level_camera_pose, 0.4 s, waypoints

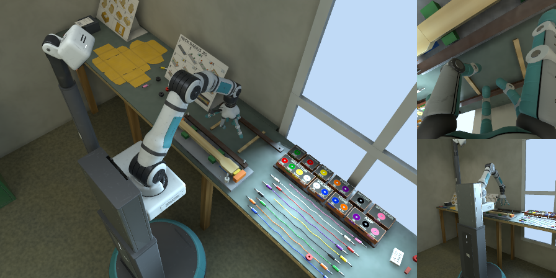R 146 1307 1146, -1 100 0, 60 1 80, 41, tips 0 -29 146, 111 -36 131, 17 23 147, -17 23 146, -112 -37 130. Base. Camera 1446, 3 78 62, 100 -3 0
R536827537499600500560501580041t500500500i500500500m500500500r500500500l500500500 B500500500

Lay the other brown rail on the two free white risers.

R571827556500600500526500596041i503499497m501500500l499500499
